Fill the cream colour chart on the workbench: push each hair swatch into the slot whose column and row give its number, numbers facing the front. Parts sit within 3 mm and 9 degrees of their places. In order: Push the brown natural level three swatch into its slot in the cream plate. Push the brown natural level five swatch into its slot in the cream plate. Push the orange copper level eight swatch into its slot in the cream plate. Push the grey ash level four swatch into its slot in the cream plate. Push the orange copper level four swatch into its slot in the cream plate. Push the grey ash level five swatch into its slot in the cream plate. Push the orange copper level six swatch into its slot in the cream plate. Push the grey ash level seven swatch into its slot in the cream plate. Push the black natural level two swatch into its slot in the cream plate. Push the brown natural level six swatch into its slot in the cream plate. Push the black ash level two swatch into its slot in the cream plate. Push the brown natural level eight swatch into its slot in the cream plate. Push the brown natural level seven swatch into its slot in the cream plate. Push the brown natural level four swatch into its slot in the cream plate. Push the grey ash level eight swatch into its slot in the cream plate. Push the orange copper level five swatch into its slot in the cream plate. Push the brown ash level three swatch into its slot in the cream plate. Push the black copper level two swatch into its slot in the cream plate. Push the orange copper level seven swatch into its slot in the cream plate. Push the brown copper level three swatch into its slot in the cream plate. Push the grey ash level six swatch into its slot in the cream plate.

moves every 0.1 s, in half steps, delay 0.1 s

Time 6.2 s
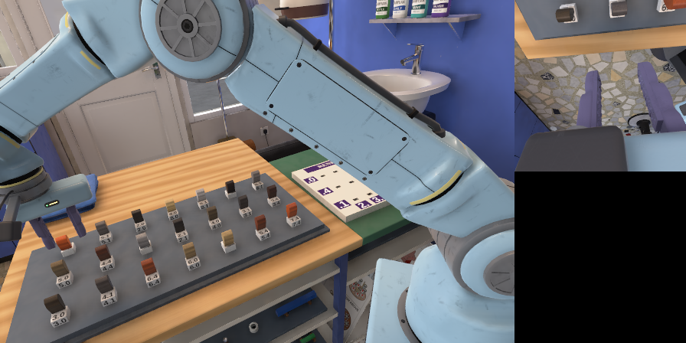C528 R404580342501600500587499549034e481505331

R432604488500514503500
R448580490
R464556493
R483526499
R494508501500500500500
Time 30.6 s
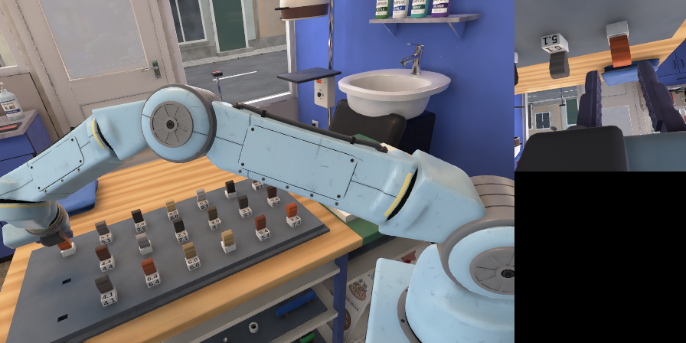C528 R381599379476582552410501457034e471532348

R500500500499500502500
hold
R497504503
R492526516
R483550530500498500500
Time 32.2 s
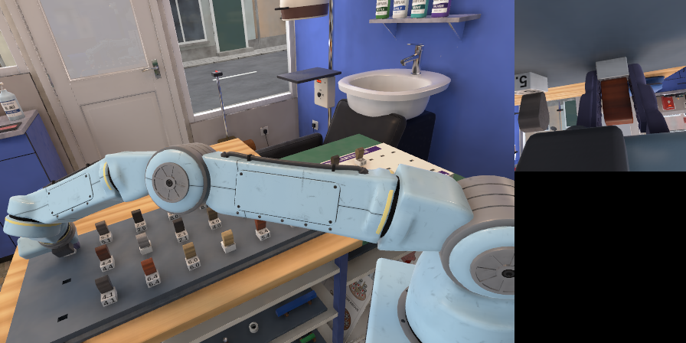C528 R375614388475582551410500456025e466551350

R500438500
R504422501
R524434509e525428521
R544458516e537414536
R555468522500502500500
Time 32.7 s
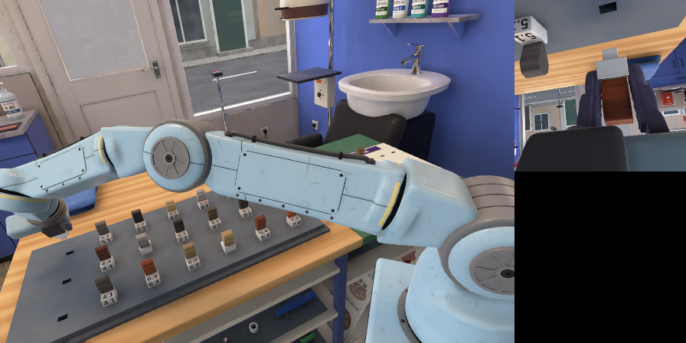C528 R378598389475582551410500456025e471535354

R566474524500506500500
R588480532500512500500
R607484540500520500500
R616486542498532499500
R622490545498544499500
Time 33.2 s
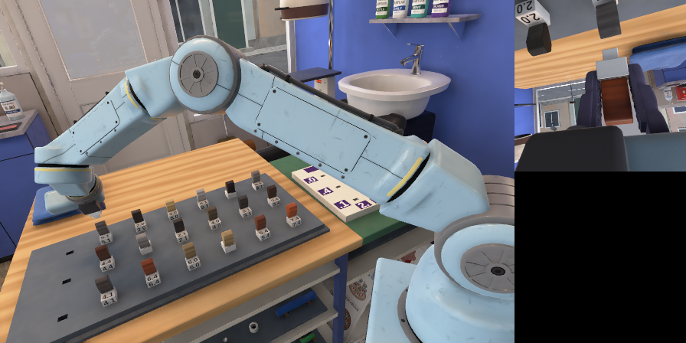C528 R401592398481582554406500467025e485512360

R628492547498554499500
R626494546500558500500e541460513
R629496545500562500500
R629498545498562499500
R624498541500562497500
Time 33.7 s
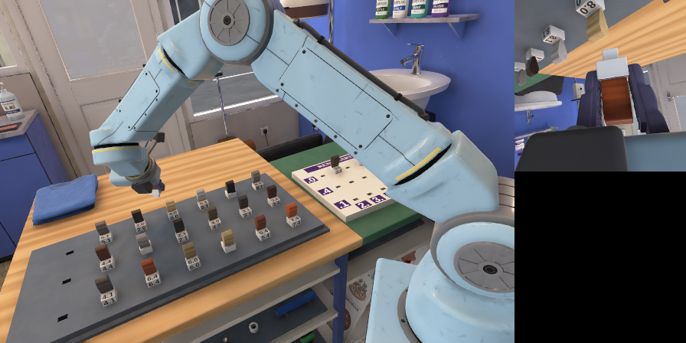C528 R436590411510582556402499518025e497500364

R624498541500560497500
R624498541500560500500
R623500540500560500500
R624500541498562499500
R626500540498562499500
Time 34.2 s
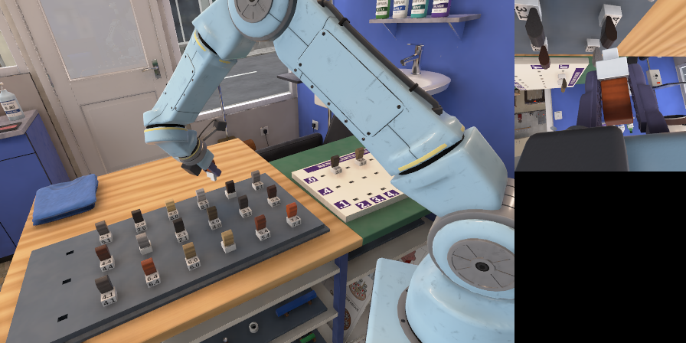C528 R471589422539582542427500568025e507496370

R621500539500560500500e546496538
R624502539500562500500
R621502539498560499500
R621502539498560499500
R620502538500560500500
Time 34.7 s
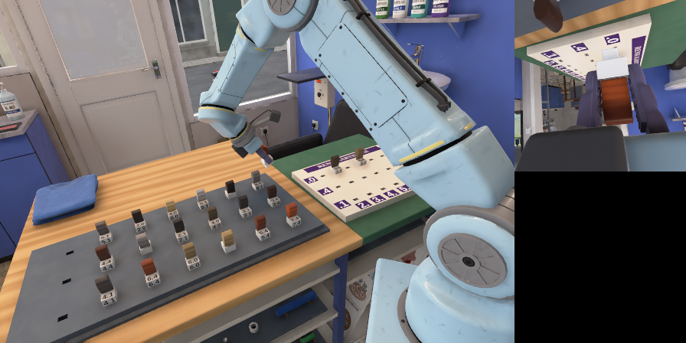C528 R504590433556582513477500597025e520495381

R620502538500560500500
R618502539500560500500
R618504539500558500500
R617506538500558500500
R614504538500558500500
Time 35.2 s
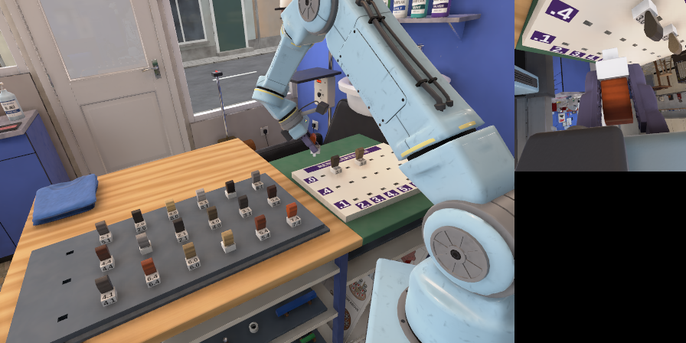C528 R537590443554582481533500594025e534500393

R617506541500560500500
R616506539500560500500e574540552
R616506539500558500500
R616506539500554500500
R616508542500546500500
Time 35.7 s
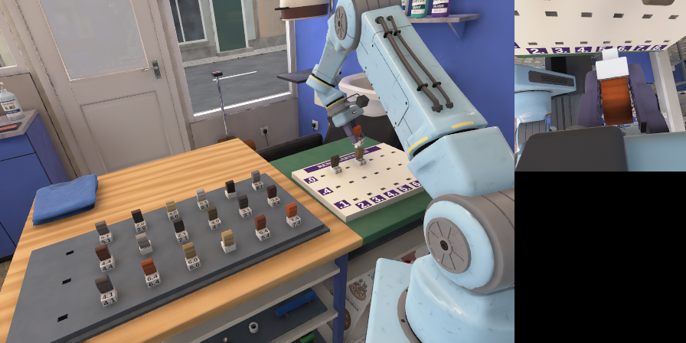C528 R569592454536582455578500562025e553511407

R616510542500536500500
R616512542500524500500
R607512537500514500500
R582510530
R554506519
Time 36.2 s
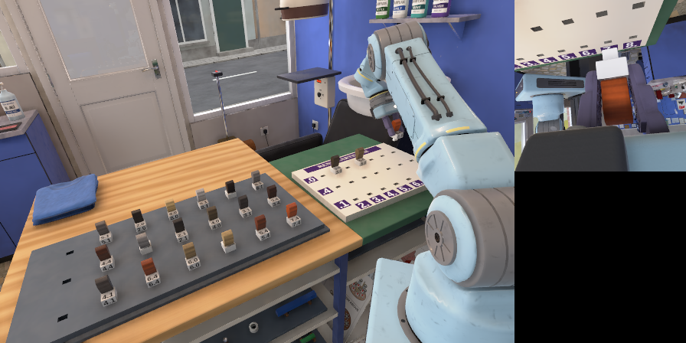C528 R599595465523582447592501540025e571530416

R525504511
R506502502
hold
hold
R505518488501500498500
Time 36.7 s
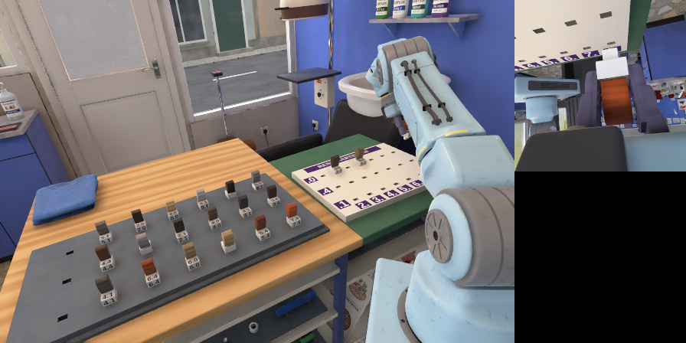C528 R604595467523582447591500541025e573533417

R511536478501502498500
R513542472
R511540475
R507540480
R507540485
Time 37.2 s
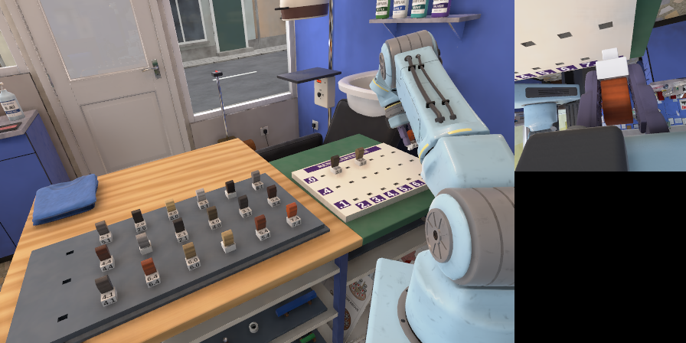C528 R606605461523582448592500540025e575530416

R504536493
R501528498
R500524500
R500524500
R500516500
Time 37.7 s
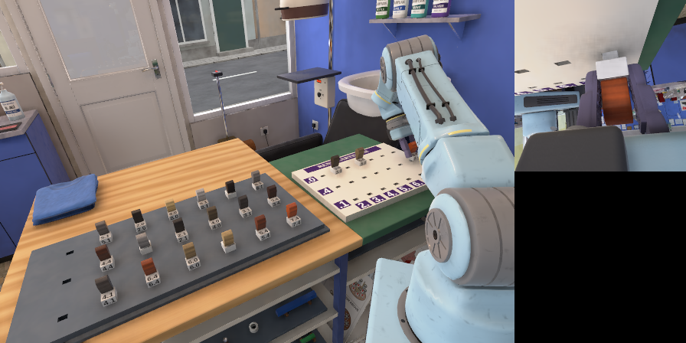C528 R607613459523582448592500540025e575534417

hold
hold
R497500500502500501510
R494498498502500501509
R494498498500500500500
